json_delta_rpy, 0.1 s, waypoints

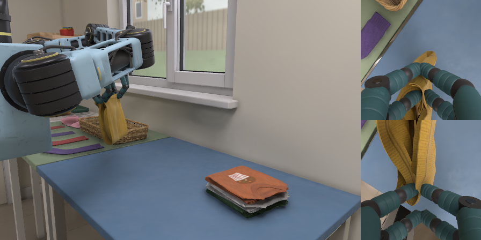R 388 148 251, 0 0 -100, 58 -81 0, 0, tips 19 -10 129, 19 6 129, -19 5 128, -19 -5 128. L 509 236 250, 0 0 -100, 58 -82 0, 0, tips 19 4 132, 19 -6 132, -19 -7 130, -19 9 130. Base. Camera -123 -758 392, 69 69 -21, 71 -70 1

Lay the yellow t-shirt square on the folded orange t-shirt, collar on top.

{"right": {"position": {"x": 0.2, "y": 0.0, "z": -0.1}, "thumb": {"thumb_x": -0.5, "thumb_y": 16.6, "thumb_z": -8.5}, "index": {"index_x": 0.0, "index_y": -25.6, "index_z": -16.2}, "middle": {"middle_x": 0.0, "middle_y": -24.0, "middle_z": -15.2}, "ring": {"ring_x": 0.0, "ring_y": 23.9, "ring_z": -15.2}}, "left": {"position": {"x": 0.2, "y": 0.0, "z": -0.1}, "thumb": {"thumb_x": 0.0, "thumb_y": -23.3, "thumb_z": -14.6}, "index": {"index_x": 0.0, "index_y": 34.3, "index_z": -24.4}, "middle": {"middle_x": 0.0, "middle_y": 28.4, "middle_z": -18.6}, "ring": {"ring_x": 0.0, "ring_y": -29.7, "ring_z": -18.9}}, "base": {"forward": 20.2, "left": -3.3, "turn_left": -6.9}}
